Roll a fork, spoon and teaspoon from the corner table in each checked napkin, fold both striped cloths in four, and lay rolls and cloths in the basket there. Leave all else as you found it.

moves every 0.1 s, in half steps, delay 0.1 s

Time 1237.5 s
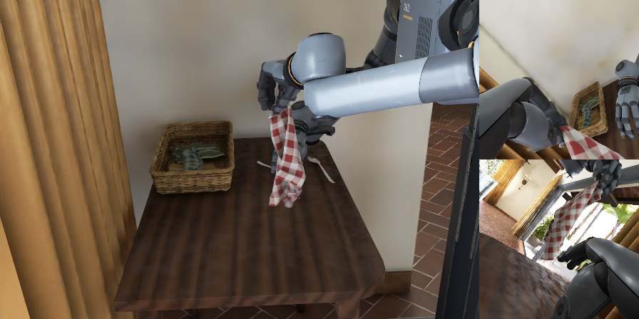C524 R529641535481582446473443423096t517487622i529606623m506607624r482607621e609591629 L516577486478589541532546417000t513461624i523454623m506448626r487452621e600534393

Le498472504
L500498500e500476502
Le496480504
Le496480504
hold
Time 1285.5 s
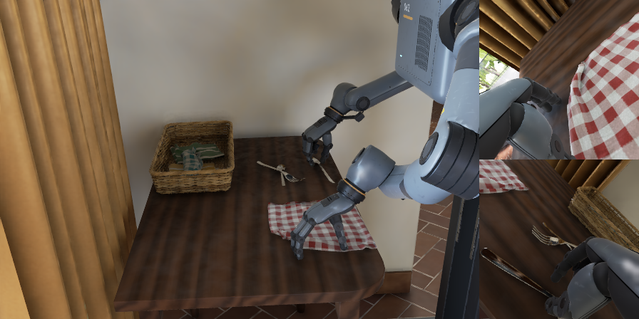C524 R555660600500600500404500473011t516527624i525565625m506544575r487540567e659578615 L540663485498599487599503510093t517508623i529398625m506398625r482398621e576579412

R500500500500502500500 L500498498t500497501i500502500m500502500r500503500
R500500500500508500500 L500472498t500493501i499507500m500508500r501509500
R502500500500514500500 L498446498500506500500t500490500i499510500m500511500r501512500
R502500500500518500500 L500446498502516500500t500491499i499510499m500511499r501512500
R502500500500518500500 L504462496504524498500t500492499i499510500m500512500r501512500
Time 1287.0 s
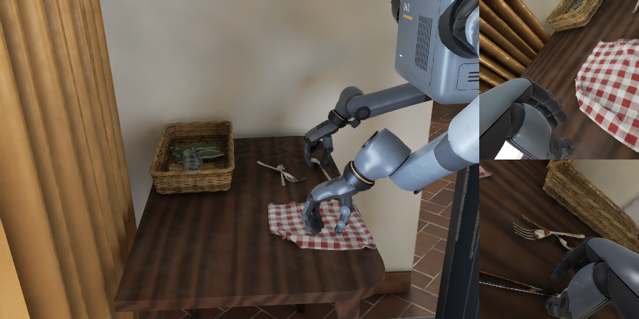C524 R556661600500600500400500506011t516527624i525565625m506544575r487540567e664587590 L543644477498600496589500455025t518474623i525433624m506432624r485430621e587548396

R500510500500502500500 L510494467506528497500i500498500
R500508500 L510496467506526497500
R500504500 L508498479504516498500t500502501
hold
Rt501500500
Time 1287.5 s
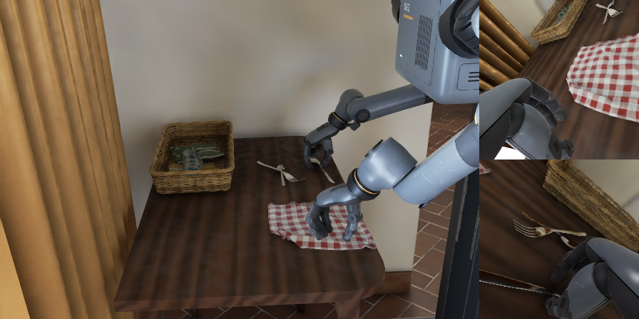C524 R556663600500600500400500507011t516527624i525565625m506544575r487540567e663588589 L545643470500600500578500437028t517476624i526431624m506431624r485430621e594538393

hold
Rt501505500i500497500
Rt500507500i499495500
hold
Rt500506500i500495500
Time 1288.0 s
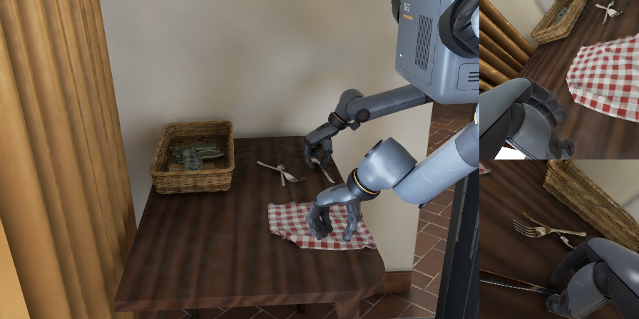C524 R556663600500600500400500507004t517532624i525561625m506544575r487540567e663588589 L545643470500600500578500437028t517476624i526431624m506431624r485430621e594538393

Rt500506500i499495500
Rt500507499i499495500
Rt500507499i499494500
Rt500506500i499494500
Rt501503499i500496499
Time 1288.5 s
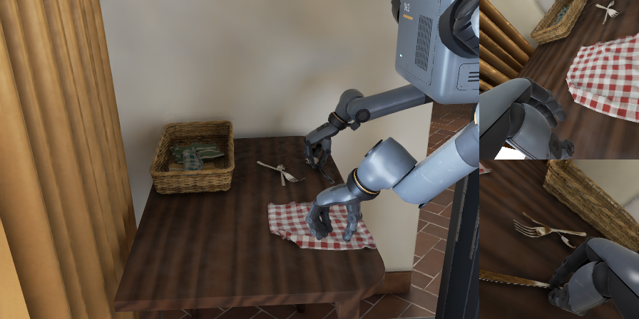C524 R556663600500600500400500507000t516539624i524555626m506544575r487540567e663588589 L545643470500600500578500437028t517476624i526431624m506431624r485430621e594538393

Rt501508497i499491496m500500498r500500498
Rt502514494i499486493m500500497r500500497
Rt503517493i499487493m500500497r500500497
Rt504519494i499487494m500500497r500500497
Rt502512496i499490496m500500497r500500497
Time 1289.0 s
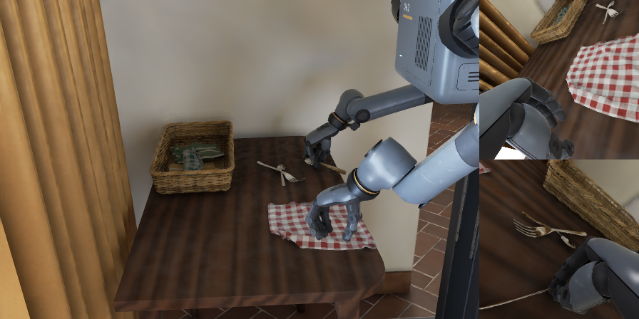C524 R556663600500600500400500507000t515547621i523545622m506544572r487540564e663588589 L545643470500600500578500437028t517476624i526431624m506431624r485430621e594538393

Rm500500497r500500497
Rt505509497m500500497r500500497
Rm500500497r500500497
R500500500m500500497
Rt506510496m500500497r500501498
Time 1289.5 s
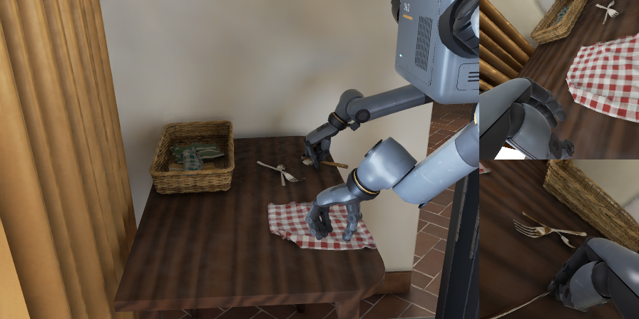C524 R556663600500600500400500507000t513548621i523545623m506544567r487540559e663588589 L545643470500600500578500437028t517476624i526431624m506431624r485430621e594538393

Rm500500497
Rm500500497r500501499
Rr500501499
Rr500501499
hold
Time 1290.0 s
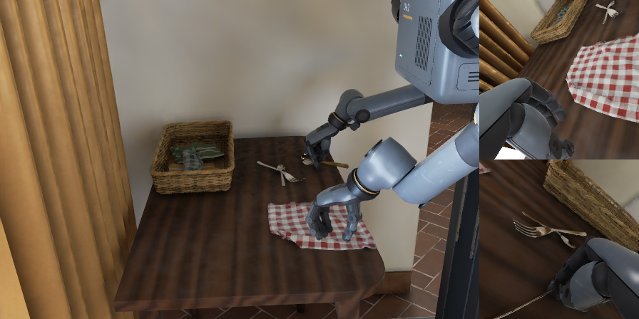C524 R556663600500600500400500507000t513548621i523545623m506545564r487542557e663588589 L545643470500600500578500437028t517476624i526431624m506431624r485430621e594538393

R500494500t506510496
R500488500i499492496
R500486500
R500486498
R500486496
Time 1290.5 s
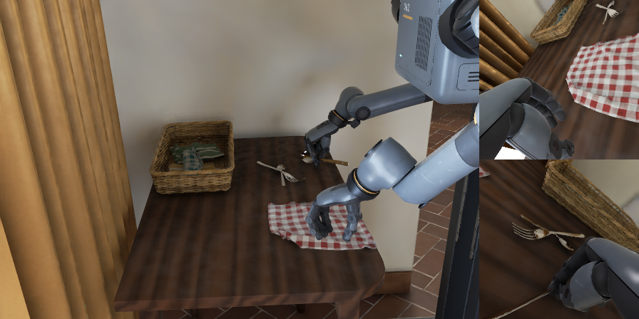C524 R555661600500600500400500507000t513548621i523545623m506545564r486542556e664588589 L545643470500600500578500437028t517476624i526431624m506431624r485430621e594538393

R499488494
R499488492t506510496
R499488490
R498490486
R496490486
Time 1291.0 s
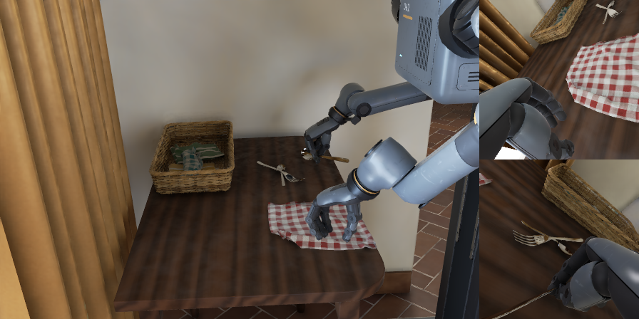C524 R555657597500600500400500507000t513548621i523545623m506545564r486542556e665587588 L545643470500600500578500437028t517476624i526431624m506431624r485430621e594538393

R497494492
hold
hold
hold
Rt506511496e502496516
Re500484552
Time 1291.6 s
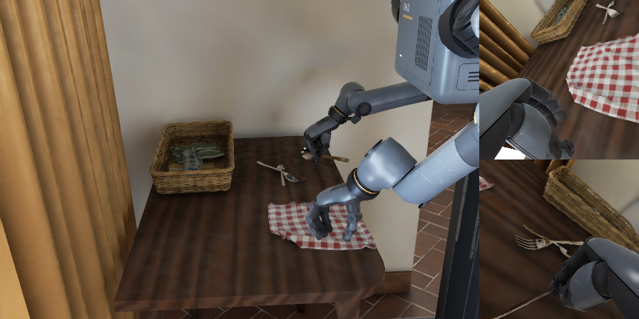C524 R555657596500600500400500507000t513548621i523545623m506545564r486542556e664587587 L545643470500600500578500437028t517476624i526431624m506431624r485430621e594538393

Re497472579
Re492468586
Re485468582
Re479466579
Ri499493497e474464575
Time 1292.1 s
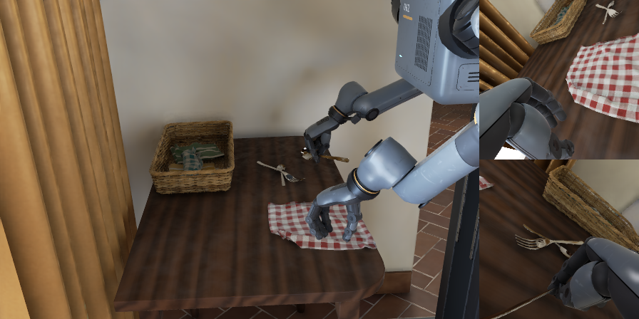C524 R555657596500600500400500507000t513548621i523545623m506545564r486542556e663581606 L545643470500600500578500437028t517476624i526431624m506431624r485430621e594538393

Re468462572
Ri499492496e464462569
Re459462565
Re455462562
Re450460558
